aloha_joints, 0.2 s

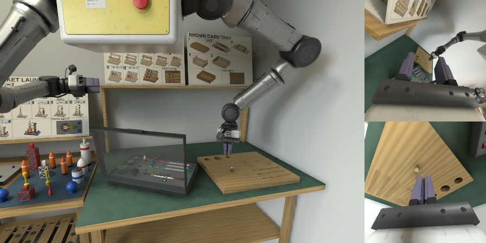R joints 50 65 -120 116 30 -48 -80, 219 -347 120, 0 -1 -100, 31 95 -1, 5. L joints -37 18 23 131 114 -66 -50, 255 250 390, 47 -88 0, -76 -41 50, 47. Torso joints 766. Base. Camera -562 -199 422, 97 7 -22, 7 -100 2
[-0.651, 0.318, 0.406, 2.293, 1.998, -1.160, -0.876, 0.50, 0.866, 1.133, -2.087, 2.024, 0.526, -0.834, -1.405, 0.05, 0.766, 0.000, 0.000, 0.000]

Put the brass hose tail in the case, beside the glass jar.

[-0.651, 0.319, 0.407, 2.293, 1.998, -1.160, -0.876, 0.50, 0.857, 1.010, -2.083, 2.104, 0.490, -0.980, -1.408, 0.00, 0.766, 0.000, 0.000, 0.000]
